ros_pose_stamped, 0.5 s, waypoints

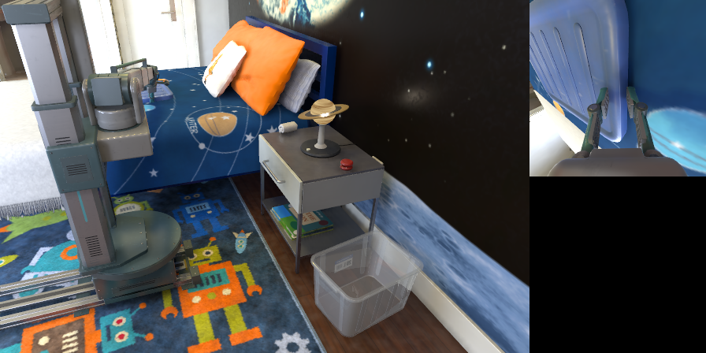R 206 893 585, -5 57 -82, 8 -82 -57, 28. Base. Camera 132 -1419 1275, 28 82 -49, 94 -33 0
pose: {position: {x: 0.2058, y: 0.8933, z: 0.5851}, orientation: {x: -0.954, y: -0.046, z: 0.013, w: 0.297}}
gripper: {position: 0.0283}
base: {forward: 0.0000, left: 0.0000, turn_left: 0.000}

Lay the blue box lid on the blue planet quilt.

pose: {position: {x: 0.2058, y: 0.8930, z: 0.5858}, orientation: {x: -0.951, y: -0.046, z: 0.014, w: 0.304}}
gripper: {position: 0.0433}
